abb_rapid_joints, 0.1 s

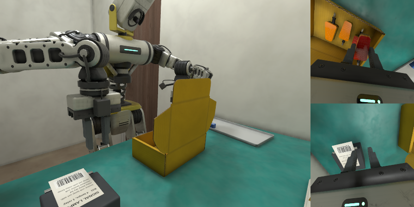R joints 56 66 -60 114 78 -94 44, 387 -298 946, -1 1 -100, 0 100 1, 30. L joints 63 32 -75 117 68 -97 95, 356 78 923, 2 -4 -100, -25 97 -5, 35. Torso joints 453. Base. Camera 752 -455 1129, -70 68 -22, 69 72 3
T_ROB_R: MoveAbsJ [56.5,66.1,-60.5,114.2,78.2,-93.6,44.5], vmax, fine, tool0;
T_ROB_R: g_MoveTo 30.4;
T_ROB_L: MoveAbsJ [62.5,32.3,-75.3,117.4,68.1,-96.9,95.0], vmax, fine, tool0;
T_ROB_L: g_MoveTo 35.3;
Set_torso [453.3];
Set_base [0.0,0.0,0.0];

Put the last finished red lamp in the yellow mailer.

T_ROB_R: MoveAbsJ [56.5,66.2,-60.4,114.3,78.3,-93.6,44.5], vmax, fine, tool0;
T_ROB_L: MoveAbsJ [64.5,20.4,-79.1,106.8,67.5,-97.1,86.4], vmax, fine, tool0;
T_ROB_L: g_MoveTo 22.2;
Set_base [-0.1,0.1,0.0];
